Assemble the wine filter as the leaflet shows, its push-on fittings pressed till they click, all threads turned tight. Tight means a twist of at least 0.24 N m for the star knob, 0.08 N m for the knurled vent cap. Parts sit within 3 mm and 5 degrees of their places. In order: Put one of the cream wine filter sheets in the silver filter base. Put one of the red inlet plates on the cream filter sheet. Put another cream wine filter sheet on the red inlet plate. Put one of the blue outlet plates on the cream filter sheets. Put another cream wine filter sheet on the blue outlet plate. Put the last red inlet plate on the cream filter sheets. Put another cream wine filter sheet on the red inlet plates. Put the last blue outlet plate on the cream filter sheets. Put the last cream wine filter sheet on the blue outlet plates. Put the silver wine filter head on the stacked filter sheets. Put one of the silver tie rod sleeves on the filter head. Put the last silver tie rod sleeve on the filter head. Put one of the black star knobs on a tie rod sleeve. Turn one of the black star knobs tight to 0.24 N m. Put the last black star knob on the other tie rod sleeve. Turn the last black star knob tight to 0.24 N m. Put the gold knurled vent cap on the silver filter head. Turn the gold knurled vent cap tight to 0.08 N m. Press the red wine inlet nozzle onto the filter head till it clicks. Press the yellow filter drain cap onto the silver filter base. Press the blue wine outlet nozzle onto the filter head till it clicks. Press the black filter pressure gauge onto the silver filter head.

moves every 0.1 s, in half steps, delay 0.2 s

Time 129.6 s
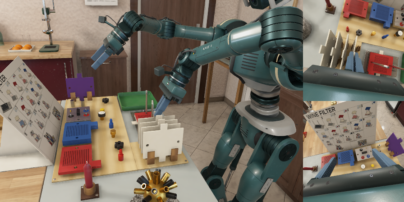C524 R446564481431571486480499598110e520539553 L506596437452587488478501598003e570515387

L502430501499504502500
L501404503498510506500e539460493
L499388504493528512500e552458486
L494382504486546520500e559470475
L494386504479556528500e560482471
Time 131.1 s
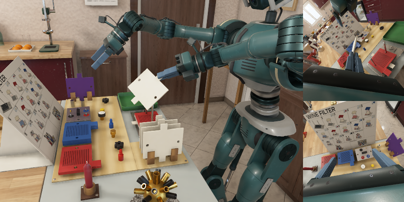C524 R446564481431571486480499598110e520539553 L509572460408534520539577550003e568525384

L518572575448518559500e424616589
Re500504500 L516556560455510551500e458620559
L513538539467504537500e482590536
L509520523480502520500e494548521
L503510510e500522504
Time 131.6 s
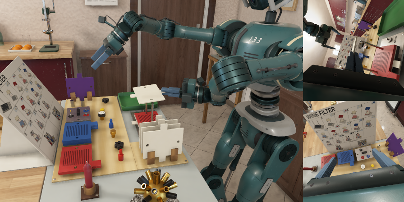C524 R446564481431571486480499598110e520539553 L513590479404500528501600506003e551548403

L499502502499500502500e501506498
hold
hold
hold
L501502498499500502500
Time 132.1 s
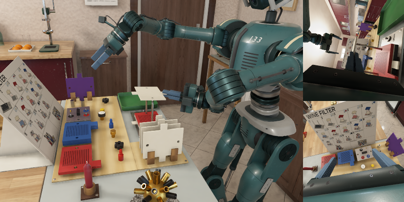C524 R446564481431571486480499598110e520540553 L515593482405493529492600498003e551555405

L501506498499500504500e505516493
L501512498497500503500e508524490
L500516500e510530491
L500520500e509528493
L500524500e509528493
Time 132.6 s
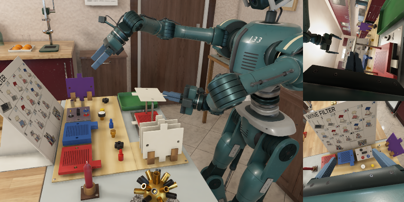C524 R446564481431571486480499598110e520540553 L515595482405492530490599496003e552558404

L500528500502500494500e515536489
L498534499504500491500e519540484
L498544499504500491500e520542486
L498554499502500490500
L500562500
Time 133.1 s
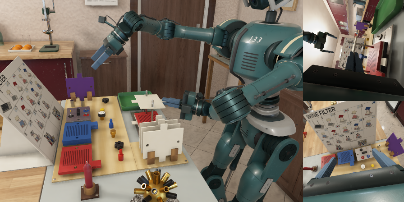C524 R446564481431571486480499598110e520540553 L515603482405495529494600498003e555568401

L498564499501500498500e523554500
L498550499e524546498
L499532497
L498516499
L497506501500500500510
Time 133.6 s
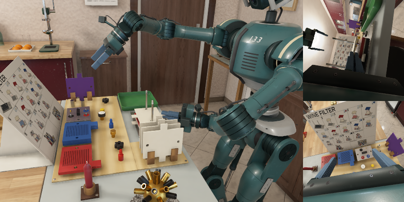C524 R446563481431571486480499598110e520539553 L515618482405498530498600499003e561580401

hold
L498500499
hold
hold
hold
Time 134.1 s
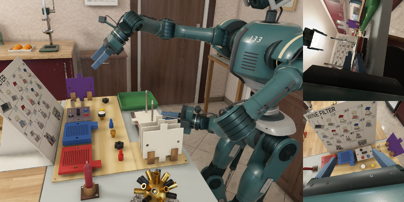C524 R446564481431571486480499598110e520539553 L515619482405498530497600499013e561581401

R499514497500500500460 L512502496
R498532493500500500460 L524500492
R497560484501500498460 L529490492501500498500e516508480
R498586478500500500460 L525480490504498495500e523510472
R495608473500498500460 L511472487514498486500e520498469
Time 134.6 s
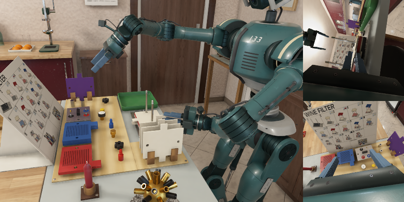C524 R446569480431571486480499598091e520541552 L518619481405499530498600498013e562581400

R496620471500498500466 L499468480527496474505e514480463
R496624471 L488466463542490458500e518466451
R496620471 L484462447552484447500e528454438
R498600476 L481454433555476444500e534444434
R498576482 L479450426555470446500e537440437
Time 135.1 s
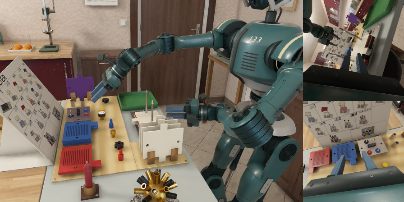C524 R445600472431571486479499598046e520555546 L519611473405517525524594524018e567578390

R498546489 L478446423554464448500e535438447
R500522496 L479446421551458449500e532436456
R500506500 L480446422546454451500
L482446423544448452500
L484448423540442455500
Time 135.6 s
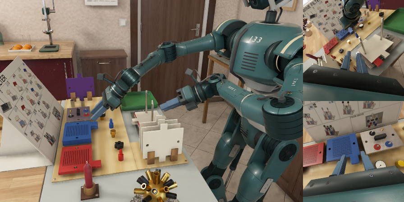C524 R444615469431571486479499598044e522564539 L512596452417554513543549575018e577562374

L485450426537438458500
R500500500 L489462438533436463500e487466506
L494478453527436468500e475474516
L498506471518448475500e477492515
L499528485510464485500
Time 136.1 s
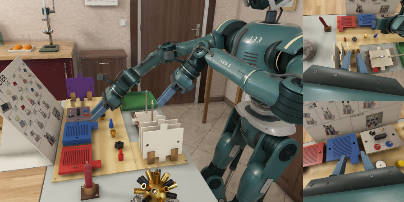C524 R445615469431571486479499598044e522564539 L508583432444583494495504600018e577549372

L500530494503480493500
L501522498
L499510502500500500500
hold
hold
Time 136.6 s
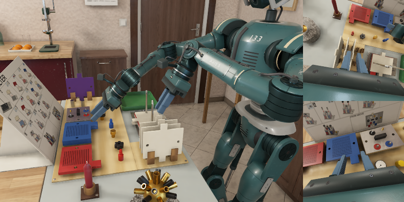C524 R444615469431571486479499598044e522563539 L508588430452587488477501597018e574550374

hold
R500508500
R500518500501498498500
R501524498
R500526500499500497500
R502524501
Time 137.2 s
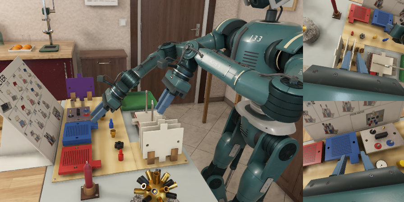C524 R444617469432572485478499598044e522564539 L508588430452587488478501597018e574551374

R500518500500500500500
hold
R500502500
hold
R500500500500500500460
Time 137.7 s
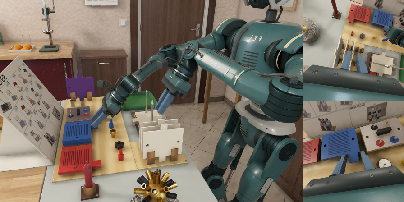C524 R445622468432572485478499598044e523567537 L508588430452587488478501597018e574550374

R500500500500500500460
R500500500500500500460
hold
hold
hold
hold
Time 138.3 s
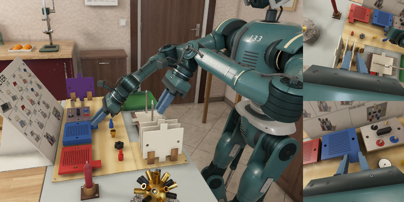C524 R445622468432572485478499598029e523567537 L508588430452587488478501597018e574550374

hold
R500484500
R502462501
R502430501
R508410501499500502500
R525414507
R547432518497500501500
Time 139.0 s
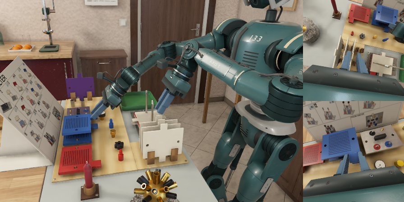C524 R445611469432572485478499598029e522563539 L508588430452587488478501597018e574551374

R575452528497500501500
R597466537
R610474542499500502500e504486574
R617474542
R620474544497502501500
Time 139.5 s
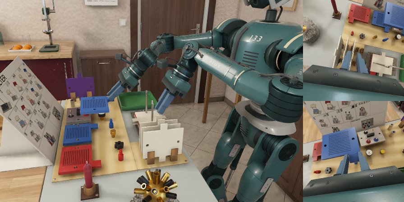C524 R464595475431570484478500598029e521556555 L508588430452587488478501597018e574551374

R620472544
R620472545499500502500
R614474543
R600478536499500502500
R583486529
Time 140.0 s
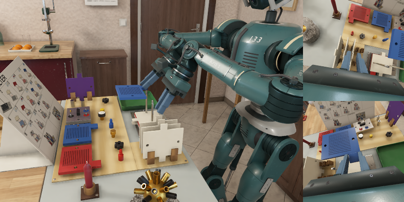C524 R497587487429568483478502598029e523553570 L508588430452587488478501597018e574551374

R554508521498502499500
R528528511
R512532502500500500500 L500500500
R503526499
hold
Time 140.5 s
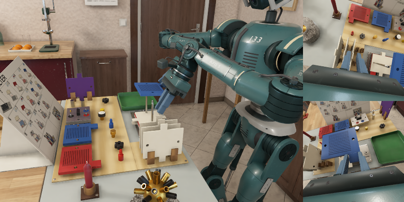C524 R513588493428568483479503598029e524554572 L508588430452587488478501597018e574551374

R500504500
hold
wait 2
R500502500497500501500
R499506497
R498512499
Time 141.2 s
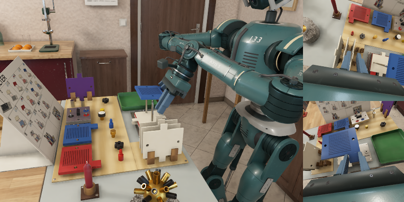C524 R513591492428567482478503598029e524556572 L508588430452587488478501597018e574551374

R500518500
R502520501
R502520501
R500524500501500498500
R500530500501500496500
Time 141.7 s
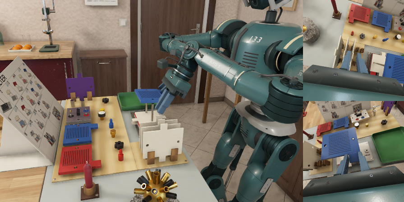C524 R513595492428567482478503598029e525558572 L508588430452587488478501597018e574551374

R498540499504500495500
R498548499507500494500
R501558498504500495500 L500508500
R500566500 L500518500
R500558500 L500526500503500499500
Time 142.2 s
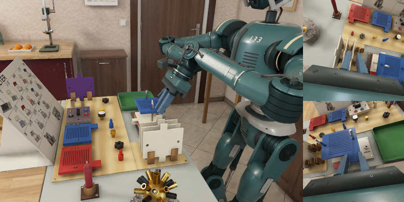C524 R513606492431571484479501598029e525563572 L508588430452587488478501597018e574551374

R500540500500500500500 L500528500
R500522500 L501526498
R500510500 L500520500
R500502500500500500500 L500510500
R500500500
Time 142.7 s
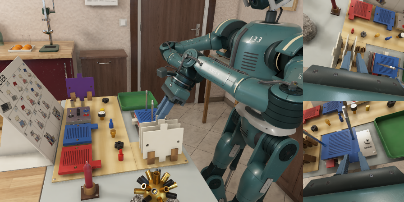C524 R513618492432571485479500598029e527569572 L508595430452587489478500597018e575554374

hold
R500500500500500500511 L500500500500500500482
hold
hold
hold
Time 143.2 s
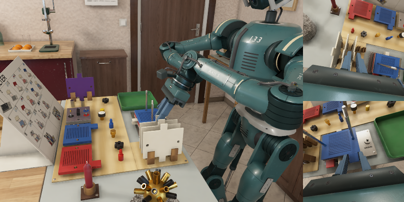C524 R513618492432571485478500598040e527569571 L508596430452587489478500597006e575555374

hold
hold
R504490501 L499500502500500500500
R509476504
R514456503 L500500500
R514444503
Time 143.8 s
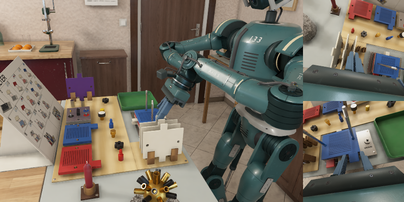C524 R514617492432571485478500598040e527569571 L508596430452587489478501598003e575555374

R500436500
R482440497500500500504 L500496500
R452458492 L500482500
R424478486 L499464502e499480497
R400486481 L500436504499504502500e496464500
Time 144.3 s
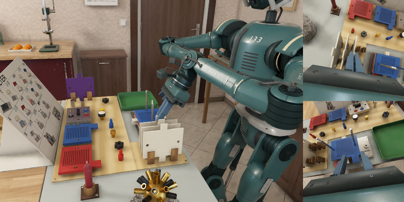C524 R514602492432571484478500598044e525562572 L508596430452587489478501598003e575555374

R382486479 L501416509498512506500
R376486478500500500500 L502430522493528512500
R374484476 L501458537486544520500
R373484475 L503482555476558529500
R373484475 L505500570469564535500
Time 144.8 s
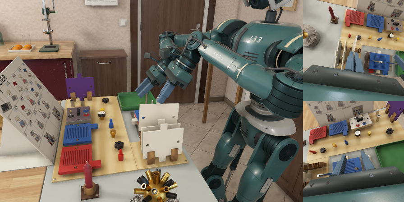C524 R486597488432572485479500598044e524556571 L508579433447585492489502599003e575547374

R380486478 L508508580465562540500
R396490482501498503500 L509510583462560543500e484514515
R424492486e493486457 L511508583459554546500e473510520
R450494490e495488468 L511506583456550549500
R476496495 L511504583451544550500
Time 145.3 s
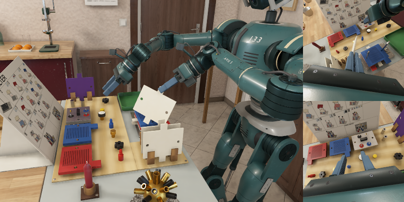C524 R453594483432572486478499598044e521554559 L510578452421561509538536585003e573550375

R493502497500500500500 L512506582448536553500
L510506574446530557500
R500500500 L510508564446524557500
L508520546448518557500e464514550
L504536529452512554500e472518545
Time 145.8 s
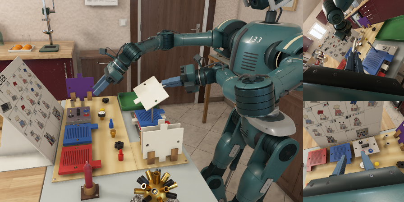C524 R446593481432572485478499598044e520552555 L514581476405521524528590533003e559556391

L501546515463506542500e482526536
L500548504475502527500
L500532500
L500516500497500503500
hold
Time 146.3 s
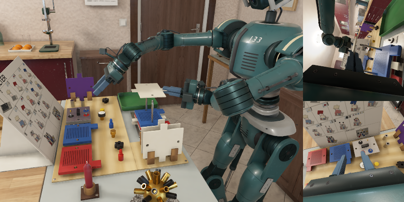C524 R446593481432572485478499598044e520552555 L515590482405493530493600499003e555561399

L500502500
hold
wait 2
L500504500
L500508500499500502500
L501512503
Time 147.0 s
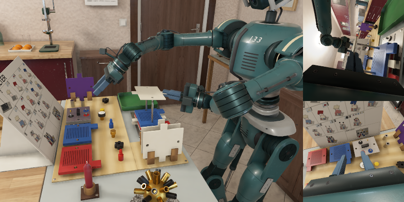C524 R446593481432572485478499598044e520552555 L515593482405492530491600498003e555563399

L501516503
L500520500498498499500
L500524500
L500528500501500496500e500510506
L498532499503500493500
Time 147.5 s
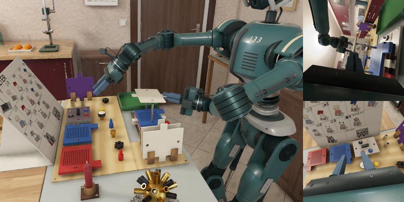C524 R446593481432572485478499598044e520552555 L515596482405492529491599497003e555565400

L498542499502500490500
L500552500502500488500
L500556500e516542497
L498554499e520546497
L499538497
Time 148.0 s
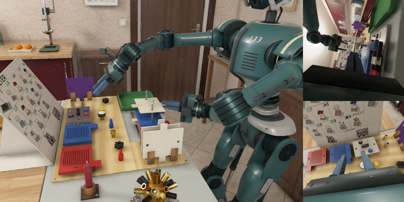C524 R446593481432572485478499598044e520552555 L515608482404499529498600498003e557573402

L499520497501500498510
L498510499
L500504500500500500500
hold
hold
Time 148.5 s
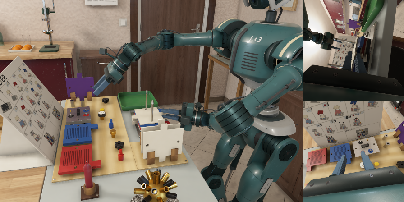C524 R446593481432572485478499598044e520552555 L515616482404500529499600499013e559577401

hold
L511500498e510510491
L524496494e522522481
L529484492
L527464491
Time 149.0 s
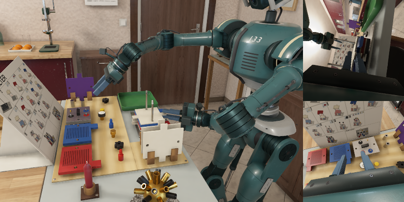C524 R446593481432572485478499598044e520552555 L517616481404500529499600499013e560578401

L515432495
L505404498e490452481
L503392499e485440484
L498390499501500498500e489440483
L487408489511498489500e502448473
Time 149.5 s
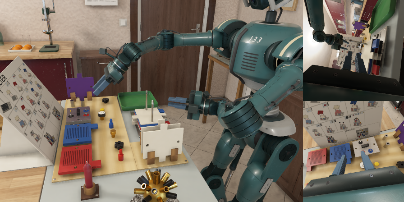C524 R446593481432572485478499598044e520552555 L521595480404500529499600499013e561571394

L476436474521496478531e514450458
L457474449536492462500e534456444
L437504429547488449500
L423520415552480443500
L418526407552474441500
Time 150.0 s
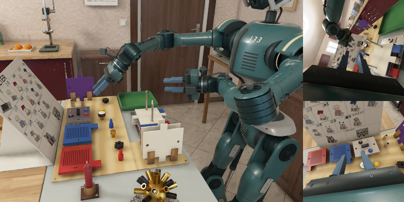C524 R446593481432572485478499598044e520552555 L511582469405520526526593524037e567558381

L417526404552468443500e533464470
L417526402549460444500
L417524402547454445500
L419524403543450448500
L421524404538446450500
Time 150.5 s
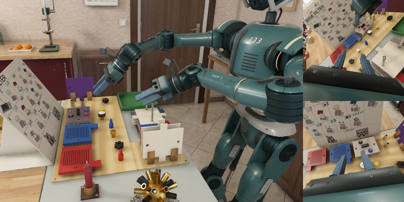C524 R446593481432572485478499598044e520553555 L490588446418556515549552570044e575551374

L423524404533442453500
L430522414526442459500e448488547
L437520423522444465500e442488557
L445524430517446468500
L456536441511448472500
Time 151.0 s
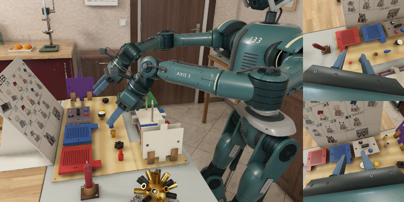C524 R446593481432572485478499598044e520553555 L468594420445583501515509598044e566548382

L467550457506458479500
L481568476502474488500
L493578489500488494500
L498574495
L499558497
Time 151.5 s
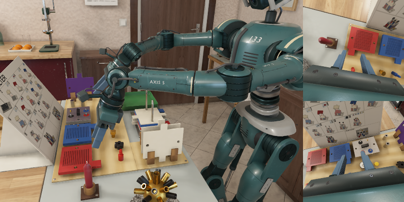C524 R446593481432572485478499598044e520552555 L459607408464593492479500598044e553551400

L500536500
L502516501
hold
L500502500
hold
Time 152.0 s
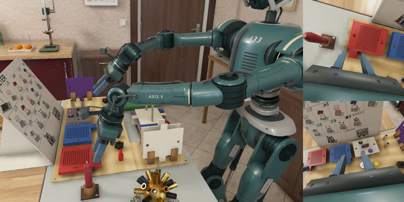C524 R446593481432572485478499598044e520552555 L459618408464593491478501598044e552557403

hold
hold
L500508500
L500518500
L500526500
L501530498
